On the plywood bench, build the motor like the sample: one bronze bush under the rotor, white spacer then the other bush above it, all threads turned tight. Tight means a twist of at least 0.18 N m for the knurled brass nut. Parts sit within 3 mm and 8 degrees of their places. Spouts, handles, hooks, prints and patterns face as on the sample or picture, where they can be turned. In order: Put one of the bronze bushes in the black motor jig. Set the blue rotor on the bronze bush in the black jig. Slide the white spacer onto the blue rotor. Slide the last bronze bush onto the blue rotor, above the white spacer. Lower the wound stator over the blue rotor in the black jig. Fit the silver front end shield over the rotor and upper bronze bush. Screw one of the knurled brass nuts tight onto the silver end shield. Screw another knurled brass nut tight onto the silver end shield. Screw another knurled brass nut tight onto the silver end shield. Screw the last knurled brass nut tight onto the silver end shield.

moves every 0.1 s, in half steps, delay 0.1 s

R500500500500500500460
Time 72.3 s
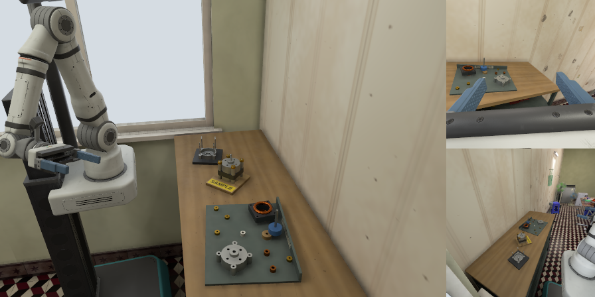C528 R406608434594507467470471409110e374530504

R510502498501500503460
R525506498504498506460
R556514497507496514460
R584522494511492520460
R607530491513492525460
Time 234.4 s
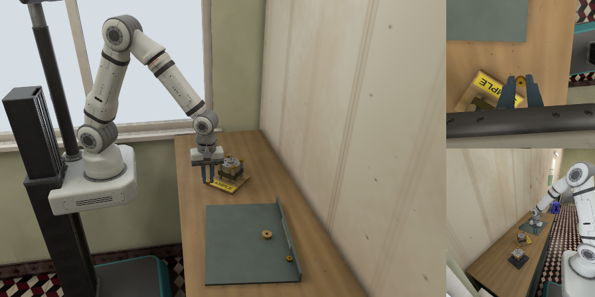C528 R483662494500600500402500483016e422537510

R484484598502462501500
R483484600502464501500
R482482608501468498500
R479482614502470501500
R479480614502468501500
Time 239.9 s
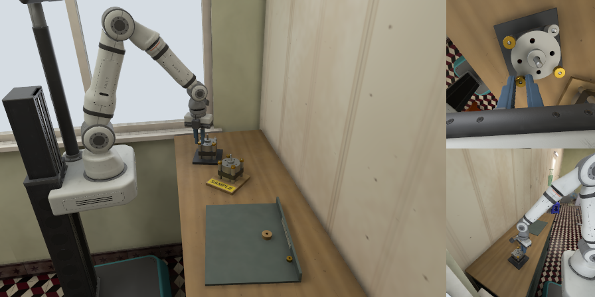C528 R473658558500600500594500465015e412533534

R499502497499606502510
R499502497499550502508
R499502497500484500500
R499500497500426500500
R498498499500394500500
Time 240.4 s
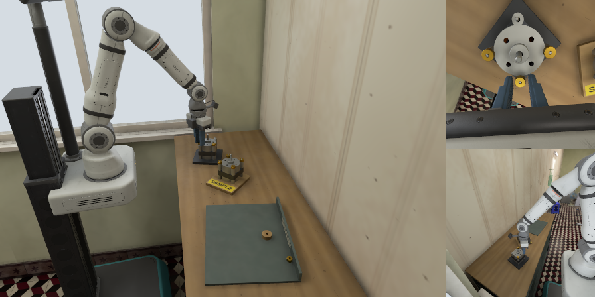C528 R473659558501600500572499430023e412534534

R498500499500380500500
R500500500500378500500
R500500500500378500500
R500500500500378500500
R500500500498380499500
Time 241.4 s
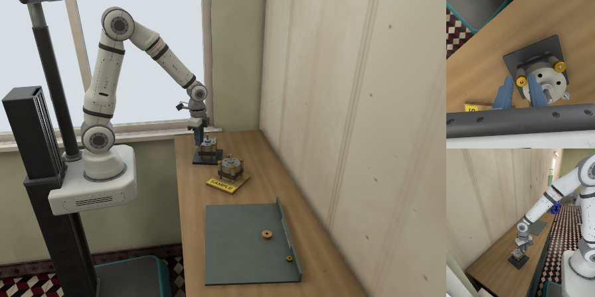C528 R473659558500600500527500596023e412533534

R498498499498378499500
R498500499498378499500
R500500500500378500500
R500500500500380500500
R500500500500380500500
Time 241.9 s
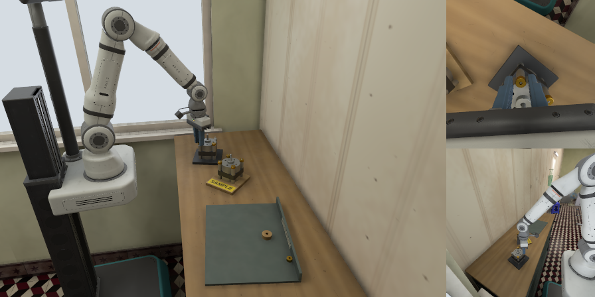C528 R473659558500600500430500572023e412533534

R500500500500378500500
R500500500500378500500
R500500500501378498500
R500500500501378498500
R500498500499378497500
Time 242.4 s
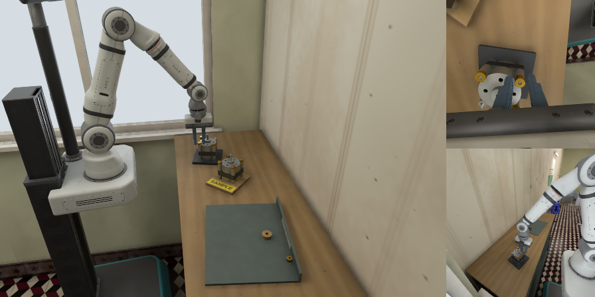C528 R473659558500600500403500476023e412534534

R501498498498378499500
R500500500500378500500
R500500500500380500500
R500500500501386498500
R500500500501424498500
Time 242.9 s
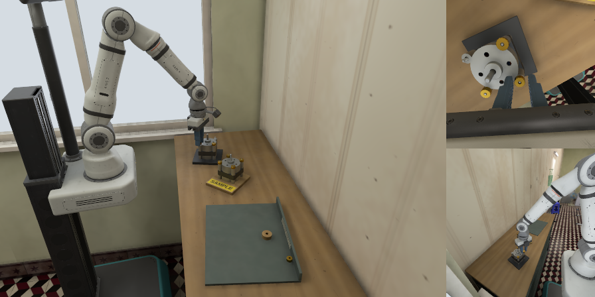C528 R473659558500600500472500404023e412534534

R500500500500468500500
hold
hold
hold
R500500500500524500490
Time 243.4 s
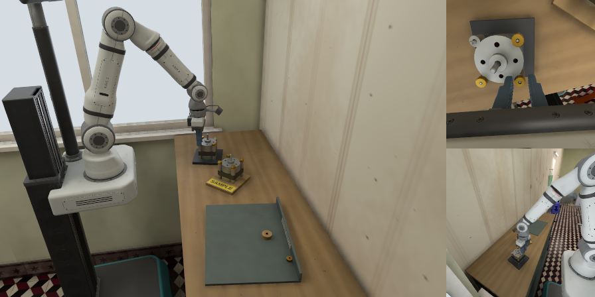C528 R473659558500600500495500400023e412534534

R500500500500550500500
R500500500500584500500
R500500500500606500500
R498500499500618500500
R498500499500620500500
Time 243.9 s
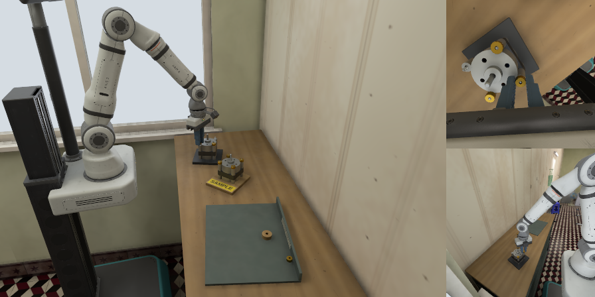C528 R473659558500600500439500421016e412534534

R498500499502622501497
R498500499501622503497
R498500499501622503497
R498500499499622502500
R500500500500622500497
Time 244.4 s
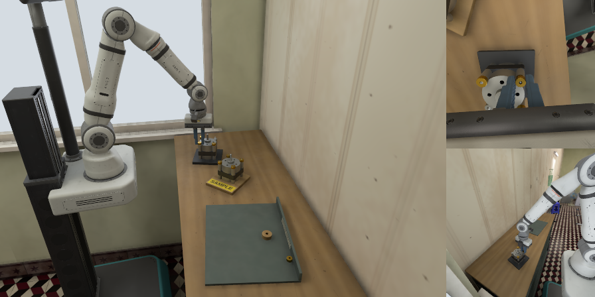C528 R473659558500600500401500513016e412534534

R500500500499622502500
R500500500501622503500
R500500500502622501500
R500500500500622500500
R500500500500620500500
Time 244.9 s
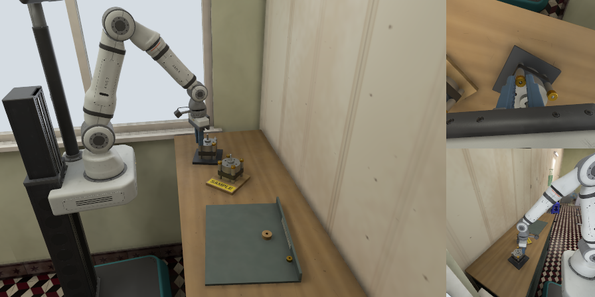C528 R473659558500600500462500592016e412534534

R500500500501620503500
R500500500502622501500
R501500498500622500500
R501500498500622500500
R501500498500622500500
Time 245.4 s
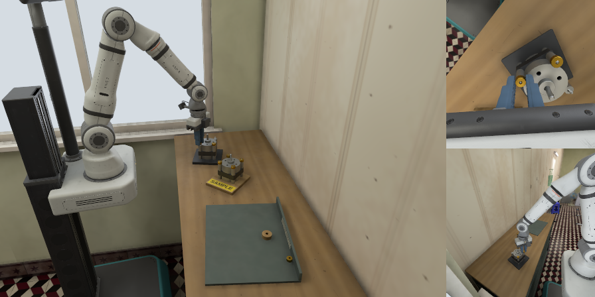C528 R473659558500600500560500580016e412534534

R501500498502622501500
R501500498500622500500
R499500497500622500500
R499500497499620502500
R499500497502620501500
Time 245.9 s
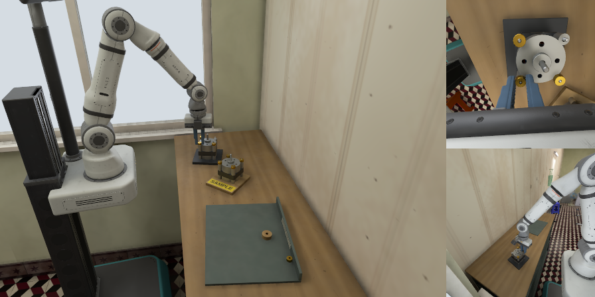C528 R473659558500600500599500487016e412534534

R499500497500622500500
R499500497500610500507
R498500499499552502500
R500500500500484500500
R500500500500426500500
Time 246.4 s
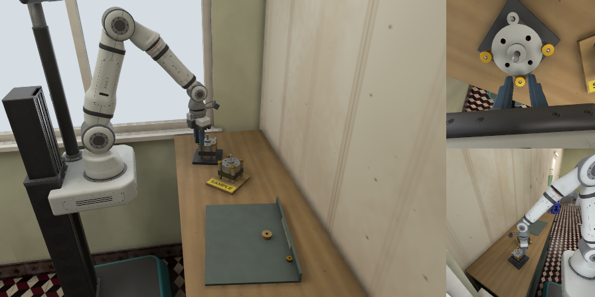C528 R473659558500600500564500423023e412534534

R500500500498394499500
R500500500498380499500
R500500500500378500500
R500500500500378500500
R500500500500378500500
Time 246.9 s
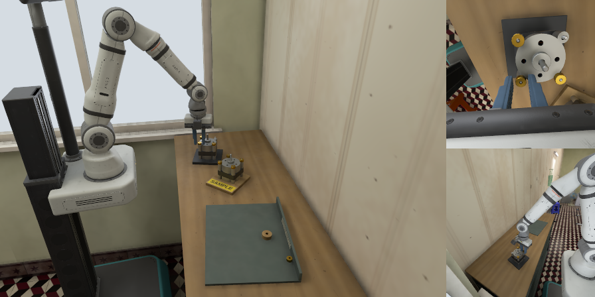C528 R473659558500600500600500494023e413534534

R500500500501378498500
R500498500500380500500
R500498500500380500500
R500500500498378499500
R500500500501378498500
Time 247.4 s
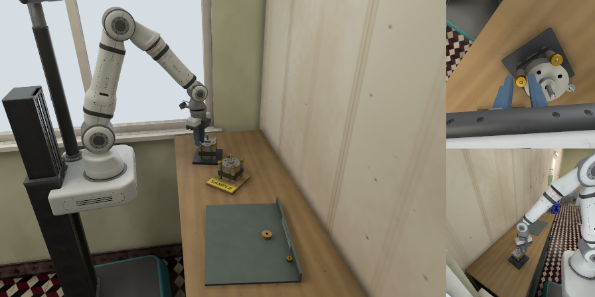C528 R473659558500600500547500588023e413534534

R500500500500378500500
R500500500500378500500
R500500500498378499500
R500500500501378498500
R498498499501378498500
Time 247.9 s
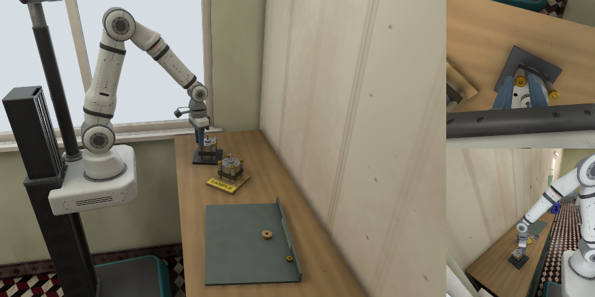C528 R473659558500600500447500584023e413534534

R500500500500378500500
R500500500498380499500
R500500500498380499500
R500498500501378498500
R500498500501378498500
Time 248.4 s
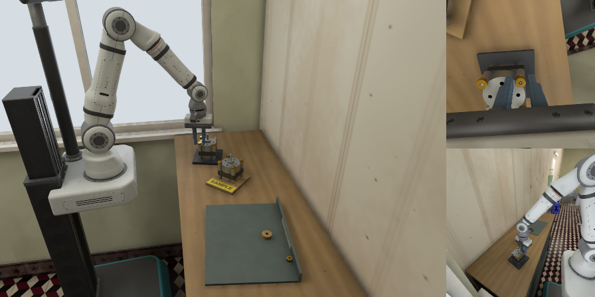C528 R473659558500600500400500496023e413534534

R500500500500378500500
R500500500498378499500
R500500500498378499500
R500500500501378498500
R500500500501386498500
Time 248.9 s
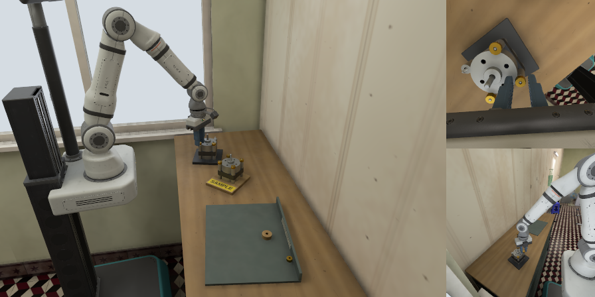C528 R473659558500600499454499411023e413534534

R500500500500426500500
R498500499500468500500
hold
hold
hold
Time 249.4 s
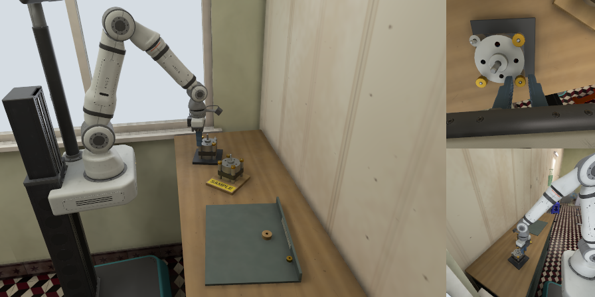C528 R473659558500600500496500400023e412534534

R500498500500524500490
R500498500500550500500
R500500500500580500500
R500500500499600502500
R501500498499610502500
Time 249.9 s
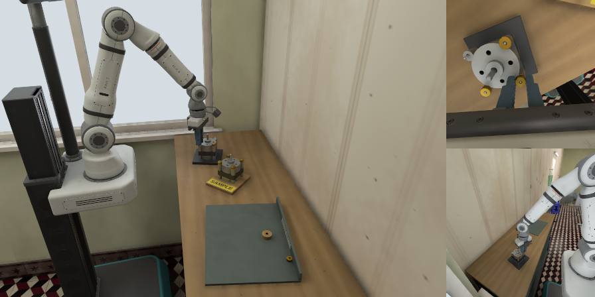C528 R473659558500600500458500409016e412533534

R501500498500612500500
R501500498500614500500
R501500498502614501500
R501500498502614501500
R499500497500612500500
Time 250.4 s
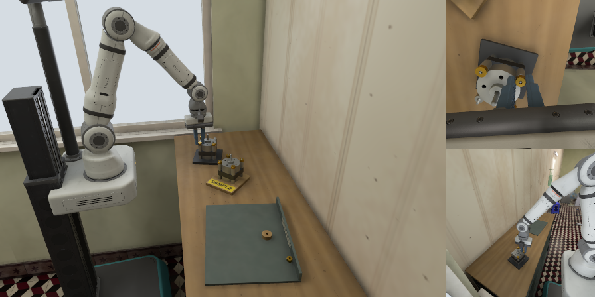C528 R473659558500600501401500483016e412534534

R499500497499612502500
R499500497499612502500
R499500497499614502500
R499500497499614502500
R498500499499612502500
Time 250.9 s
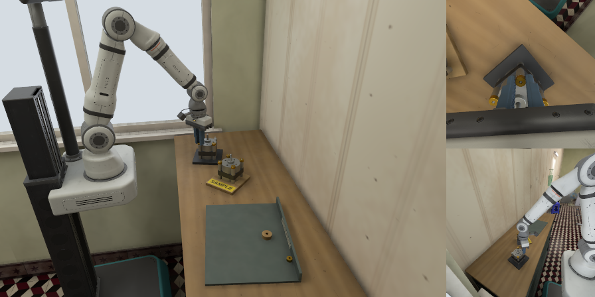C528 R473659558500600500431500572016e412534534

R498500499500612500500
R498500499500612500500
R498500499502614501500
R498500499501614503500
R498500499501614503500
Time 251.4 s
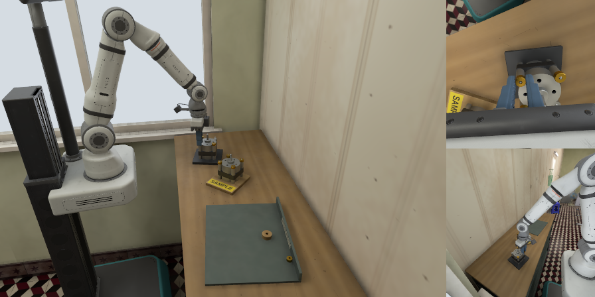C528 R473659558500600500511500599016e412534534

R498500499500612500500
R498500499500612500500
R498500499500612500500
R500500500502614501500
R500500500502614501500
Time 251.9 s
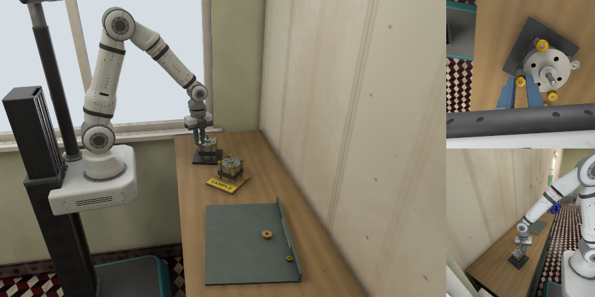C528 R473659558500600500592500539016e412534534

R500500500502614501500
R500500500499612502500
R500500500499612502500
R500500500500612500500
R500500500502602501507
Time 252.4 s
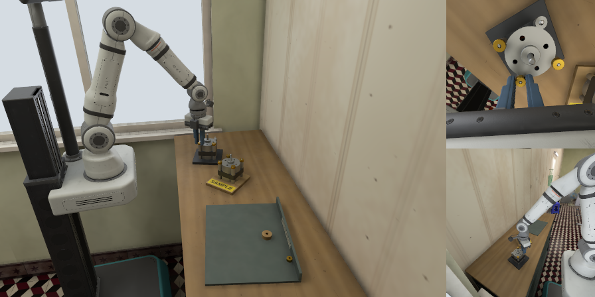C528 R473659558500600499589500454016e413534535

R500500500500548500500
R500500500500482500500
R500500500501424498500
R500498500500394500500
R500498500498380499500
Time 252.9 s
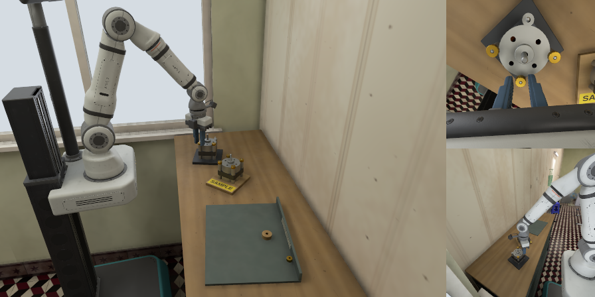C528 R473659558500600500583500445023e413534534

R500500500498378499500
R500500500500378500500
R501500498500380500500
R500500500500378500500
R500500500500378500500
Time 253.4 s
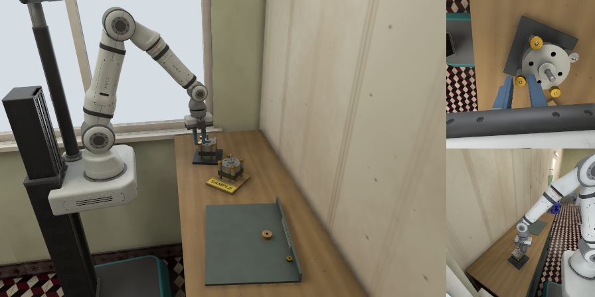C528 R473659558500600500590500544023e413534534

R498500499500378500500
R500500500500380500500
R500498500501378498500
R500498500501378498500
R500500500500378500500
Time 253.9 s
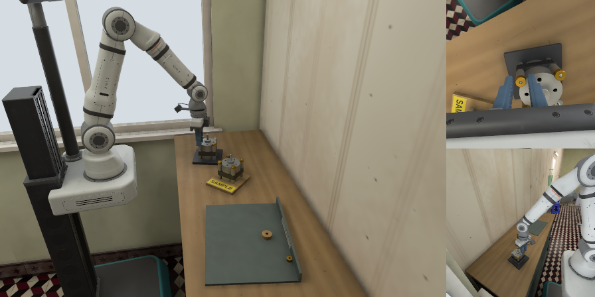C528 R473659558500600500517500599023e413534534

R500500500498378499500
R500500500498378499500
R498500499501378498500
R498500499500380500500
R500500500498380499500
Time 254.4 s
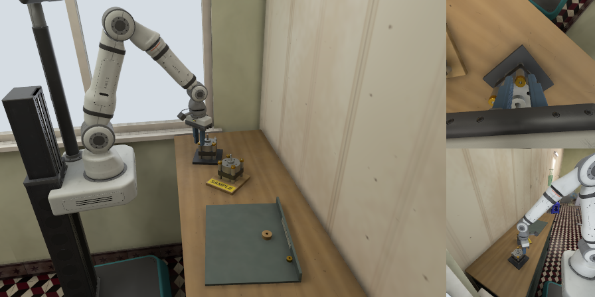C528 R473659558500600501417500556023e412534534

R500500500498378499500
R500500500501378498500
R500500500500378500500
R500498500500378500500
R500498500498378499500
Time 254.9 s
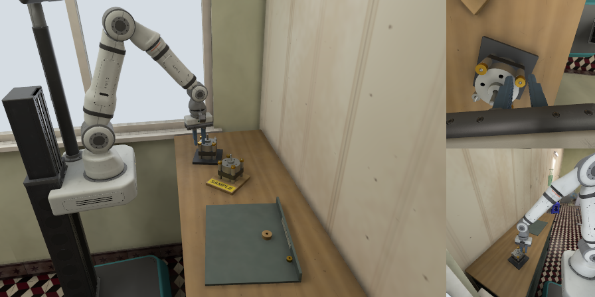C528 R473659558500600500410500456023e413534534

R500500500501380498500
R500500500501378498500
R500500500500386500500
R500500500500424500500
R500500500500468500500
